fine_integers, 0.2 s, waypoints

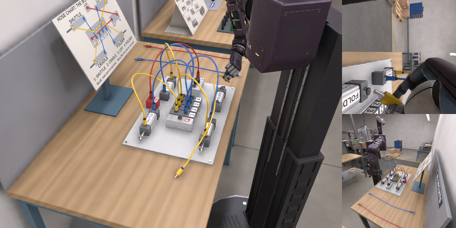R 56 -340 1004, 67 9 -73, 1 99 13, 1, tips 12 30 104, 14 50 105, 6 38 52, -8 36 46, -18 35 42. Base. Camera 558 842 1839, -16 -75 -64, -98 21 -1
5619,-33964,100414,728,24008,1572,141,1166,2992,10367,1374,4984,10453,573,3801,5209,-847,3630,4649,-1835,3527,4236,0,0,0

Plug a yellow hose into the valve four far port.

11890,-35516,99257,743,23444,1611,0,1780,5489,9169,1772,2708,9318,571,3807,5209,-895,3582,4693,-1803,3526,4236,-7,-12,-1
